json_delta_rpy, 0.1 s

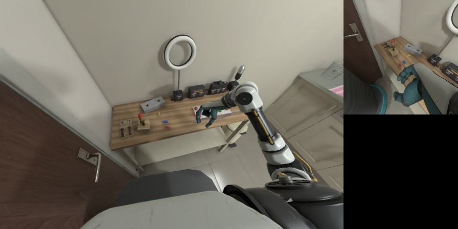R 353 -213 216, -41 29 -87, 77 61 -16, 30, tips 15 24 124, 24 69 125, 6 69 125, -10 40 66, -22 39 60. Base. Head -8 52. Camera 65 -15 690, 60 -8 -79, -14 -99 0

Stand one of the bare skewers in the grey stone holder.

{"arm": {"position": {"x": -1.8, "y": 2.2, "z": -1.3}, "rotation": {"roll": 0.2, "pitch": 0.3, "yaw": 0.3}}}
